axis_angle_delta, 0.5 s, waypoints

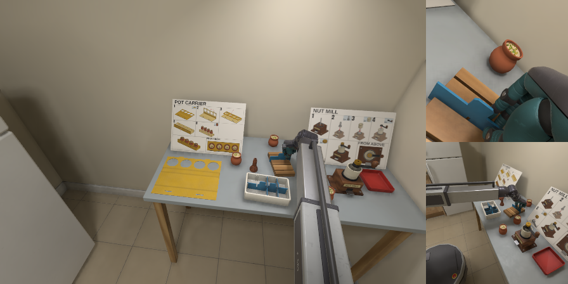R 893 -141 846, -1 0 -100, 99 11 -1, 5, tips 15 37 122, 24 59 122, 6 56 123, -9 31 78, -18 32 70. Camera 41 178 1577, 79 7 -61, 9 -100 0

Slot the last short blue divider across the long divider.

position: 0.0 0.0 -0.3; rotation: -0.25 -0.93 -0.28 0.1; gripper: 0.1; thumb: 0.0 0.1 -0.1; index: 0.0 -0.2 0.0; middle: 0.0 -0.3 -0.1; ring: 0.0 0.0 0.0; little: 0.0 0.0 0.0
